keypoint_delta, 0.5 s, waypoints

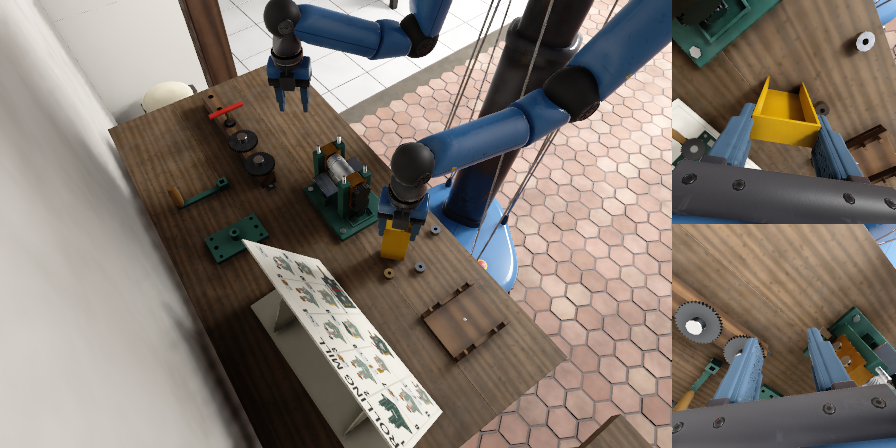R -114 691 780, 0 100 0, 100 0 -8, 48. L 124 760 456, 0 100 0, 98 0 -21, 58. Base. Camera 880, -1 85 53, 100 1 0

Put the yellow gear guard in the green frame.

R499500500 L500478500490501502510501498 B500500500
